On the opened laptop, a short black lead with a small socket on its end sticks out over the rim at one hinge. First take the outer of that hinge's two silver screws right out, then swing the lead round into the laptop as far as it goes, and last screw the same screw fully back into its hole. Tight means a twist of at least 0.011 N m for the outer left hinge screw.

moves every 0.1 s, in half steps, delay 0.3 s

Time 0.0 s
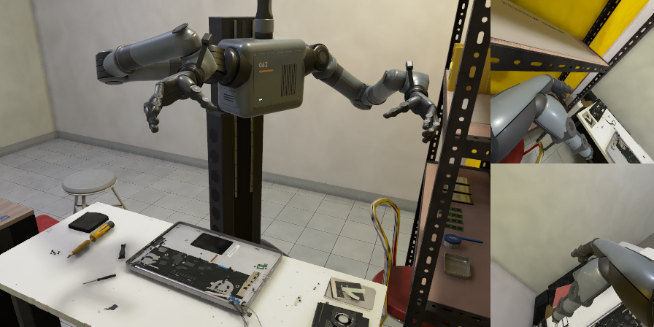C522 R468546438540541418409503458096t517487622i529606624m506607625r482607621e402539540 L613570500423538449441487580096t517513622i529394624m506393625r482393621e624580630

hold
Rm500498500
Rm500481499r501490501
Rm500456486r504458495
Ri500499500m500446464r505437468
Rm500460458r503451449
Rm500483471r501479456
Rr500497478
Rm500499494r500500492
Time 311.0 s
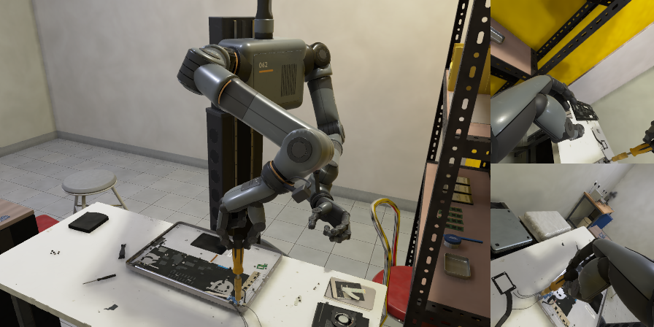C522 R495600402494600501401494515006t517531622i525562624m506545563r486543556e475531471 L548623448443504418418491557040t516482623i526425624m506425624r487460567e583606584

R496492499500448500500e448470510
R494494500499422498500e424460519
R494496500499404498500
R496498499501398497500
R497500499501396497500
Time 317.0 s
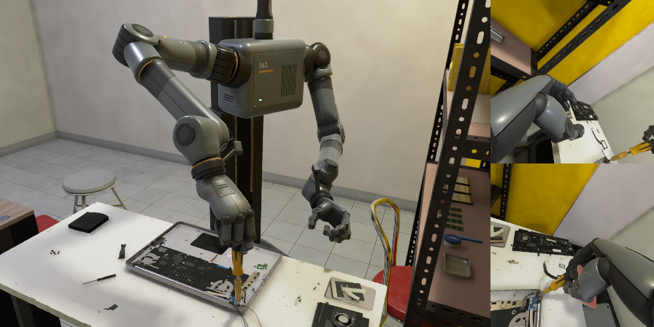C522 R493599398503600496548495412006t517531622i525562624m506545563r486543556e434520490 L548623448443504418418491557040t516482623i526425624m506425624r487460567e583606584

R499504503498584501500e531502474
R499504504499576503500
R501504504499560503500
R501504502501538502500
hold
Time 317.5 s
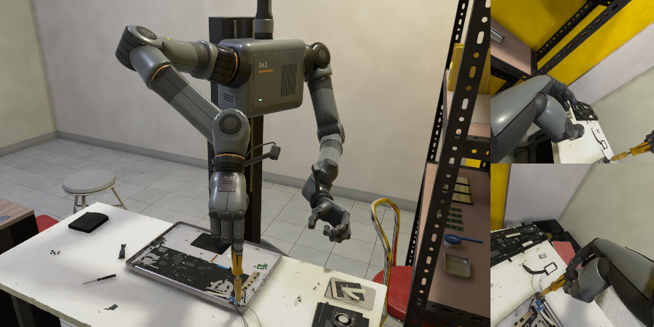C522 R493599399500600494481494402006t517531622i525562624m506545563r486543556e436521488 L548623448443504418418491557040t516482623i526425624m506425624r487460567e583606584

hold
R498504501500500500500
hold
hold
R500504500500522500500
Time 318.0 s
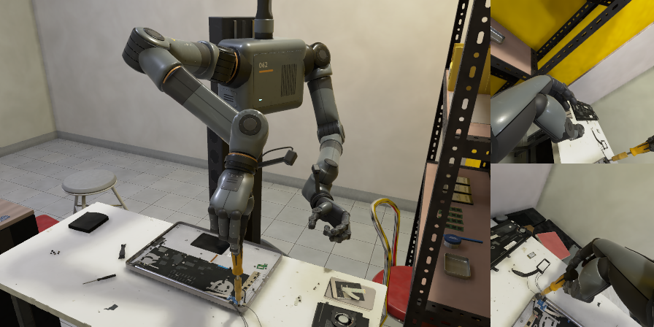C522 R493599400498600495460494409006t517531622i525562624m506545563r486543556e442521484 L548623448443504418418491557040t516482623i526425624m506425624r487460567e583606584

R501504502500544500500
R503504503501562502500
R501502504501576502500e568506465
R503502503501582502500
R503502503501584502500
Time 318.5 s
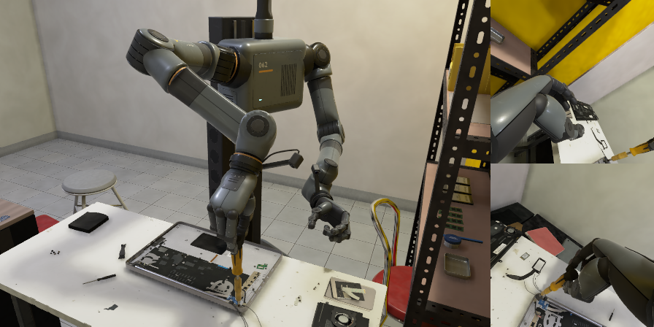C522 R493599400497600495441494420006t517531622i525562624m506545563r486543556e444522482 L548623448443504418418491557040t516482623i526425624m506425624r487460567e583606584

R503502503499584503500
R505502502499580503500
R505502502501568502500
R504502501501554502500
R503502501501530502500
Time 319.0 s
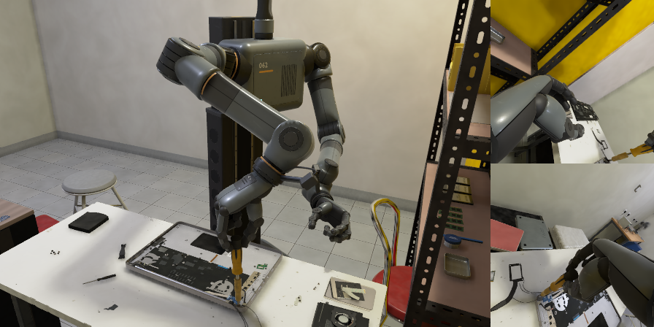C522 R494600401495600498402495483006t517531622i525562624m506545563r486543556e463526474 L548623448443504418418491556040t516482623i526425624m506425624r487460567e583606584

hold
hold
R499496498
R499490498500496500500
R499490498500474500500e476478504
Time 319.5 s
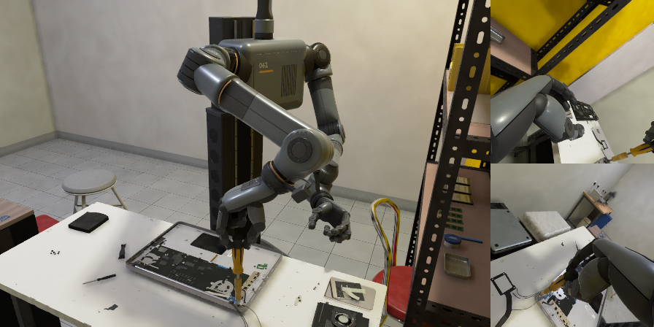C522 R495600402494600501401494516006t517531622i525562624m506545563r486543556e475531471 L548623448443504418418491557040t516482623i526425624m506425624r487460567e583606584

R498492501500446500500e450466509
R496494501501422497500
R496496499501404497500
R495498498499396498500
R497498497501396497500
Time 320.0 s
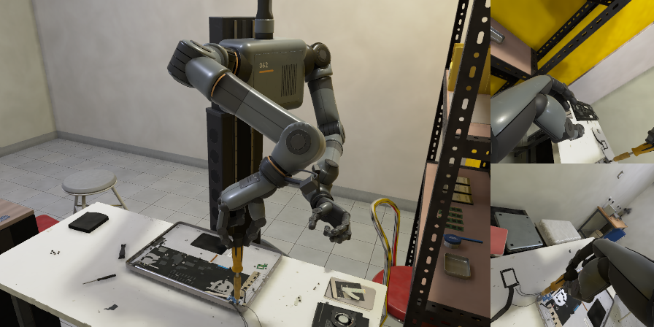C522 R495598401494600500400494495006t517531622i525562624m506545563r486543556e469527472 L548623448443504418418491557040t516482623i526425624m506425624r487460567e583606584

R497498497501396497500
R499498496499396498500e421482552
R499498496499394498500
R501498496501398497500
R498500494501412497500
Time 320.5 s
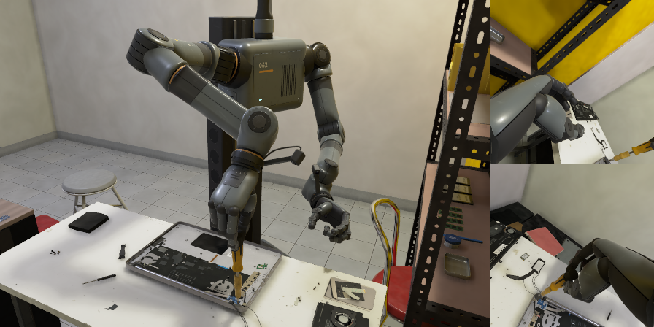C522 R493598400497600495454495411006t517531622i525562624m506545563r486543556e444522482 L548623448443504418418491557040t516482623i526425624m506425624r487460567e583606584

R498498494499426496500
R500498494499434498500
R498496494499442498500
R501496496500446500500
R499498496500448500500
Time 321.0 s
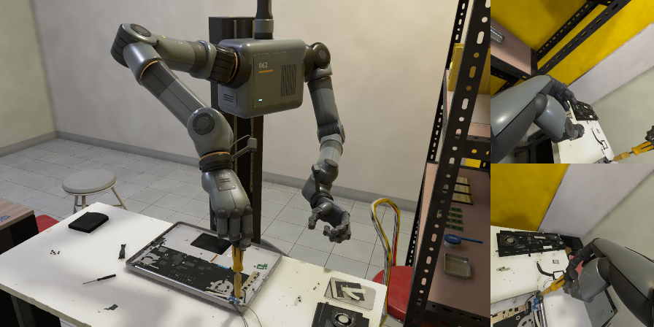C522 R493598399502600495536495407006t517531622i525562624m506545563r486543556e433520491 L548623448443504418418491557040t516482623i526425624m506425624r487460567e583606584

R501500497500448500500
R503500501500446500500
R505500502500440500500
R505500502502438499500
R505498502502444499500
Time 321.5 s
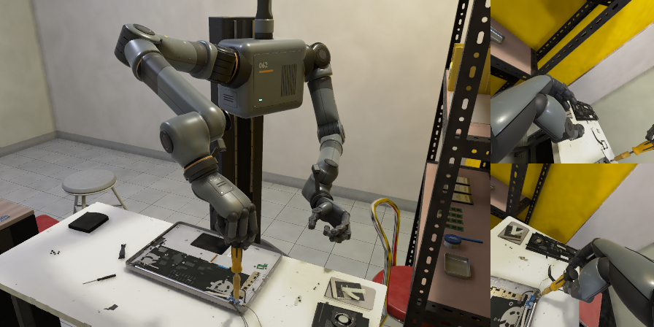C522 R493597398504600496577494436006t517531622i525562624m506545563r486543556e435520489 L548623448443504418418491557040t516482623i526425624m506425624r487460567e583606584

R504498501500456500500
R503500501500474500500
hold
hold
hold
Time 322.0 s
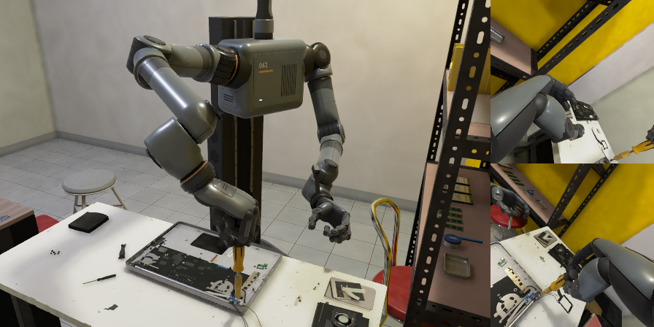C522 R495597398506600499597494477006t517531622i525562624m506545563r486543556e444525482 L548623448443504418418491557040t516482623i526425624m506425624r487460567e583606584

hold
R503500501
R503500501
R503502501
R503504501
R503504501
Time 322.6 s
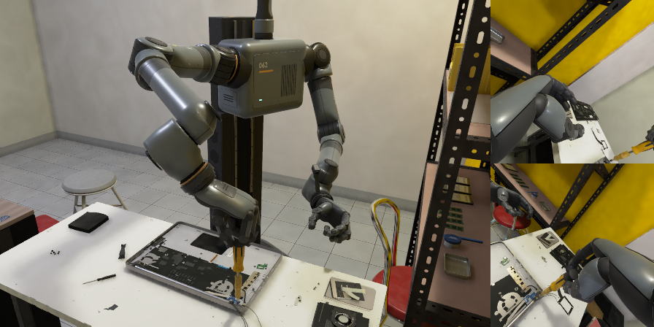C522 R495597398506600499598494481006t517531622i525562624m506545563r486543556e445526481 L548623448443504418418491557040t516482623i526425624m506425624r487460567e583606584

R502504499
hold
hold
hold
R499500503
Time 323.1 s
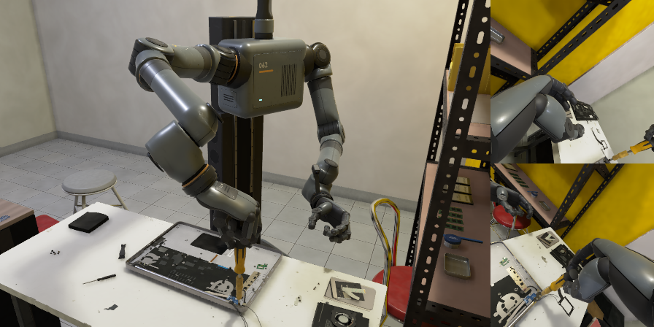C522 R496598398506600499598494481006t517531622i525562624m506545563r486543556e445527481 L548623448443504418418491557040t516482623i526425624m506425624r487460567e583606584

R498502501
R500504500
R500504500
R500504500
R501504502
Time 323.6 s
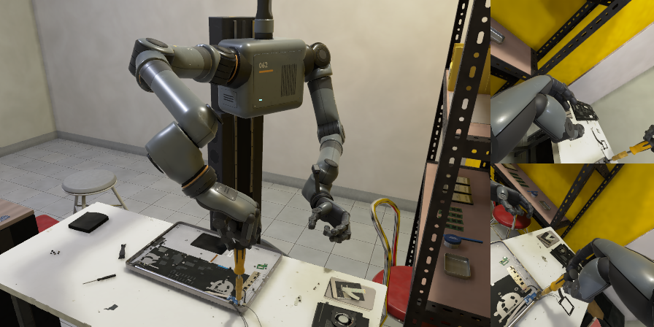C522 R496599398506600499598494481006t517531622i525562624m506545563r486543556e445527481 L548623448443504418418491557040t516482623i526425624m506425624r487460567e583606584

hold
hold
hold
R497502499
R497500499
R498498501
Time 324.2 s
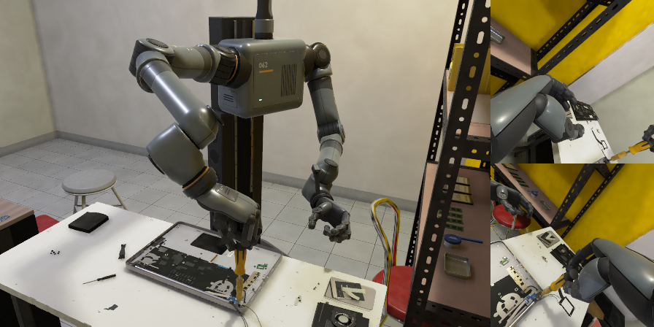C522 R496599399506600499598494481006t517531622i525562624m506545563r486543556e445527480 L548623448443504418418491557040t516482623i526425624m506425624r487460567e583606584

R498498501
hold
R500496500
hold
hold
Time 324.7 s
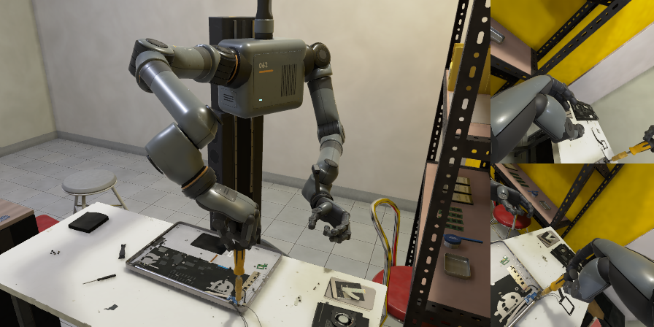C522 R495599399506600499598494481006t517531622i525562624m506545563r486543556e445527481 L548623448443504418418491557040t516482623i526425624m506425624r487460567e583606584

hold
R502500499
hold
R502498499
R501498497
hold
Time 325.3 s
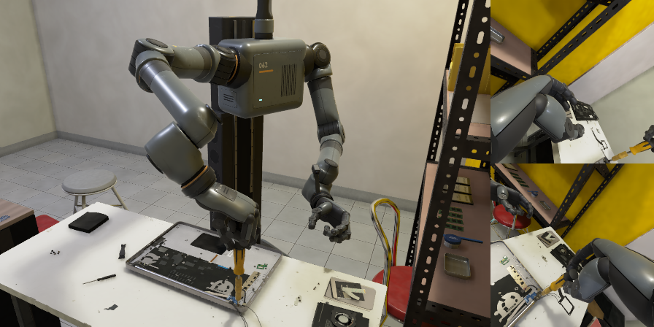C522 R495599398506600499598494481006t517531622i525562624m506545563r486543556e445527481 L548623448443504418418491557040t516482623i526425624m506425624r487460567e583606584

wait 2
R501500502
hold
R499502503
R498504501
R500504500
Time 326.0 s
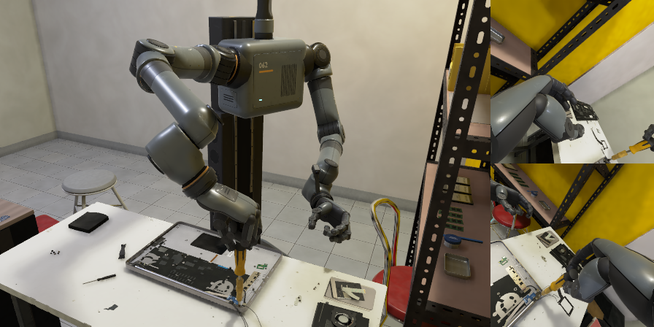C522 R496599398506600499598494481006t517531622i525562624m506545563r486543556e445527480 L548623448443504418418491557040t516482623i526425624m506425624r487460567e583606584

hold
hold
R500504500
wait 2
R500504500500508500500
R498504501500520500500t505514496i499485494
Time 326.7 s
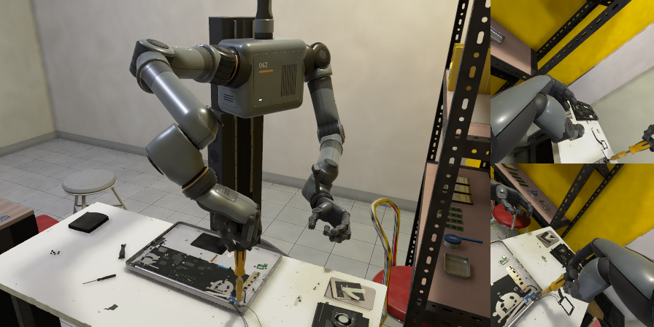C522 R496599398506600499598494481006t517531622i525562624m506545563r486543556e445527480 L548623448443504418418491557040t516482623i526425624m506425624r487460567e583606584

R496506501500532500500
R496506499501542502500
R497506499501544502500
R498506501500542500500
R498506501500540500500
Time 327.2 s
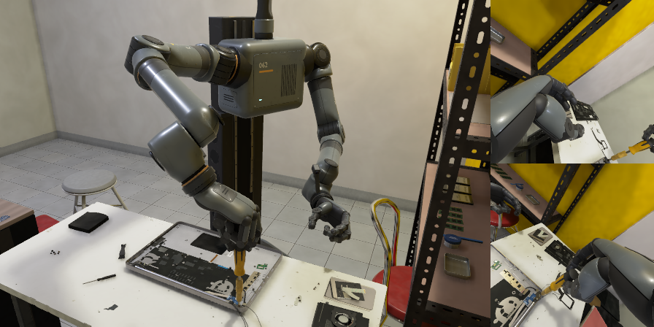C522 R495599398506600498593494463006t518530622i525562624m506545563r486543556e442525483 L548623448443504418418491557040t516482623i526425624m506425624r487460567e583606584

R498506501498540501500e488478515
R498506501498542501500
R499506503500546500500
R499506504500548500500
R501506504499550498500
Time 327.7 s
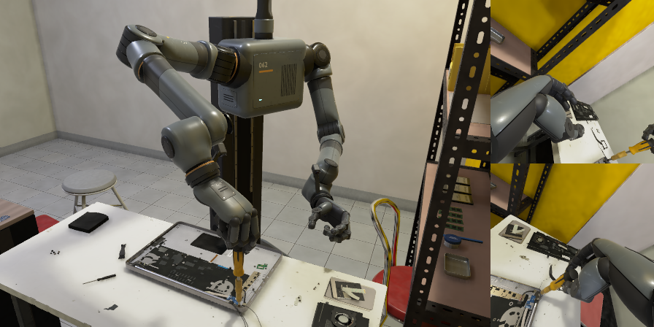C522 R494599397504600496572495430007t518530623i525562624m506545563r486543556e437520488 L548623448443504418418491557040t516482623i526425624m506425624r487460567e583606584

R499506504499558498500t503515496i499486495
R498506505500568500500
R497506503500576500500
R499506503498582501500
R501504504499578503500
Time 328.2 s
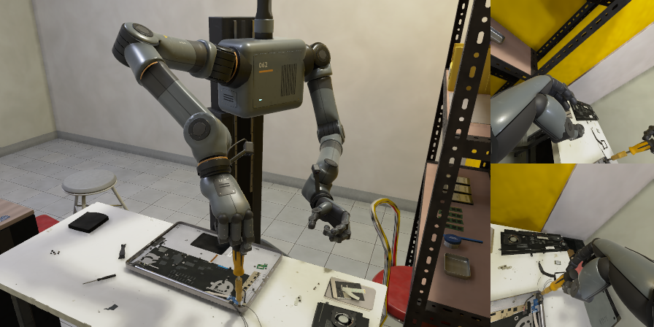C522 R493599398502600495529495405007t518530623i525562624m506545563r486543556e434519490 L548623448443504418418491557040t516482623i526425624m506425624r487460567e583606584

R499502504499566503500
R499502503499546503500
hold
hold
R500502500500500500500
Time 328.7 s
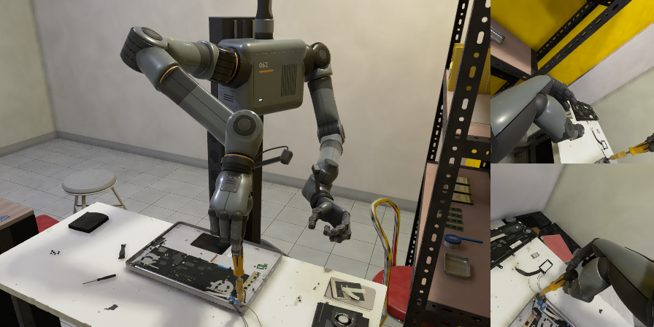C522 R493600399498600494464494407007t517530623i525562624m506545563r486543556e440521485 L548623448443504418418491557040t516482623i526425624m506425624r487460567e583606584

hold
R500498500
R500492500
R499488498500488500500
R497490499500464500500
R497494499500436500500
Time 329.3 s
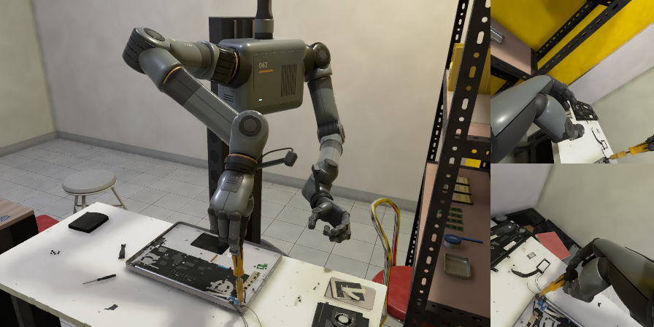C522 R493600399498600494459494409007t517530623i525562624m506545563r486543556e442522484 L548623448443504418418491557040t516482623i526425624m506425624r487460567e583606584

R497496497501416497500
R499496496501412497500
R501496497499424498500
R503496497499436498500
R503496497499442498500e508490497
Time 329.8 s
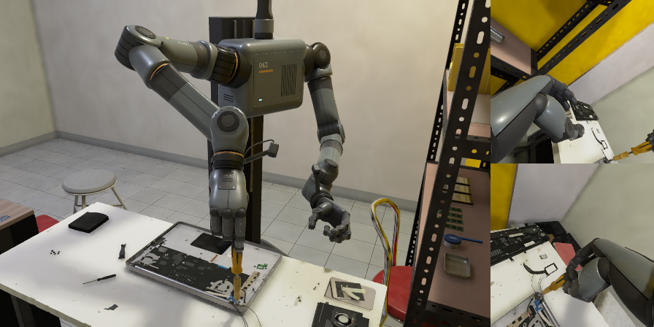C522 R493598399500600495502495400007t517530623i525562624m506545563r486543556e435520489 L548623448443504418418491557040t516482623i526425624m506425624r487460567e583606584

R502498495500446500500
R503498497498448501500
R504500501500448500500
R503500501501446502500
R505500502503442501500
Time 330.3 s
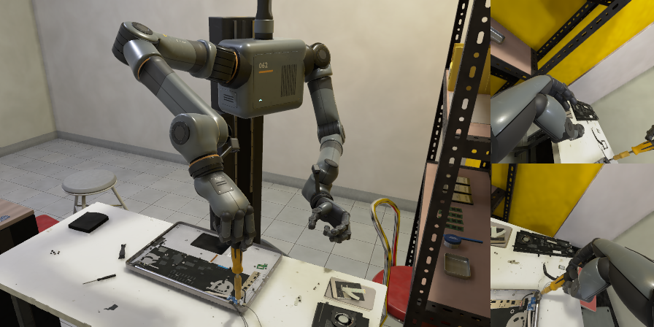C522 R493598398504600496559494419007t517530623i525562624m506545563r486543556e434519490 L548623448443504418418491557040t516482623i526425624m506425624r487460567e583606584

R505500502502440499500
R505498502501446497500
R503498503499456498500
R503498503500474500500
R501500502t502515496
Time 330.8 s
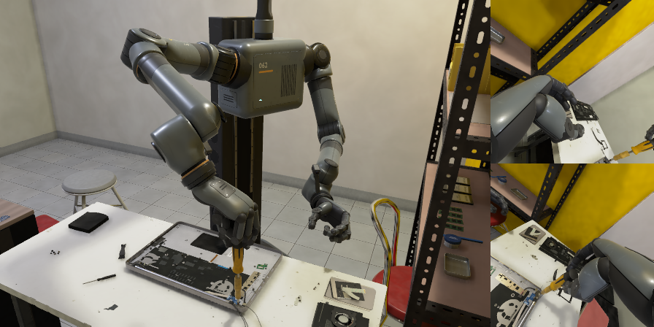C522 R494597398505600498591495460007t517530623i525562624m506545563r486543556e441522484 L548623448443504418418491557040t516482623i526425624m506425624r487460567e583606584

R500500500500498500500
hold
hold
hold
R498500501
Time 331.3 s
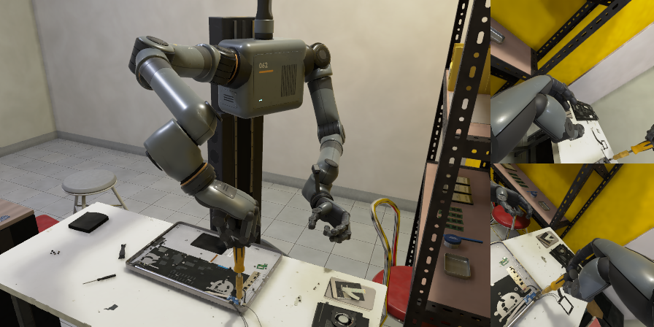C522 R495597398506600499598494480006t516530623i525562624m506545563r486543556e445526481 L548623448443504418418491557040t516482623i526425624m506425624r487460567e583606584

R499502503
R499502503
R500504500
R500504500
hold
